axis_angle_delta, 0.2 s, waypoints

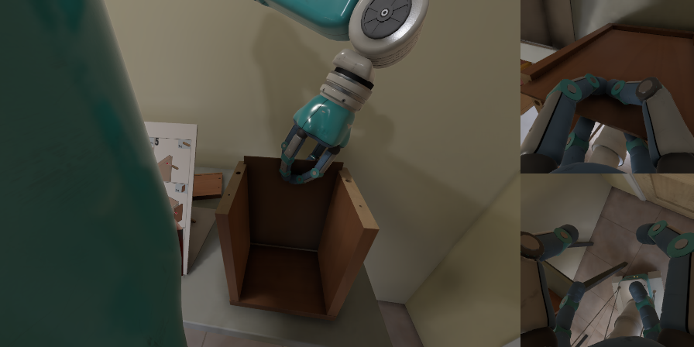R 468 -266 337, 52 24 -82, -74 -35 -57, 70, tips 0 -42 123, 42 0 124, 0 42 123, -42 0 123. L 312 270 209, -35 24 -91, 94 12 -33, 0, tips 0 7 121, 8 0 122, 0 -7 122, -7 0 122. Base. Head 57 32. Camera 125 75 376, 46 71 -53, 84 -54 0

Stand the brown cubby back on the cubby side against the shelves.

right position: 0.0 0.0 0.0; gripper: 7.0; thumb: 0.0 0.0 0.0; index: 0.0 0.0 0.0; middle: 0.0 0.0 0.0; ring: 0.0 0.0 0.0
left position: 0.0 0.1 -0.5; rotation: 0.59 0.79 -0.18 0.1; gripper: 0.0; thumb: -0.1 -2.5 -2.1; index: -3.2 -1.0 -2.9; middle: -0.3 3.2 -2.8; ring: 3.0 -0.9 -2.5
base: 0.0 0.0 0.0
head: 0.0 0.1
